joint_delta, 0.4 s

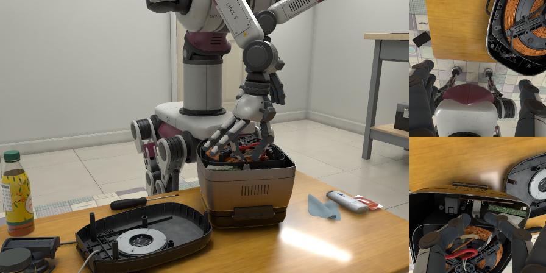R joints 143 11 20 83 -50 -37 137, 697 -223 194, -1 -10 -100, -12 -99 10, 21, tips 0 -20 145, 23 103 129, 0 18 147, -23 103 129. L joints 138 4 62 119 88 61 22, 460 -27 273, 0 0 -100, 0 -100 0, 126, tips 0 76 145, 23 -74 147, 0 -74 147, -23 -74 147. Torso joints 28. Camera 1438 -738 477, -85 45 -26, 47 88 1

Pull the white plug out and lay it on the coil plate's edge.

R466500506479479508512499t500500500i500500500m500500500r500500500 L498500499498500499499500 T501
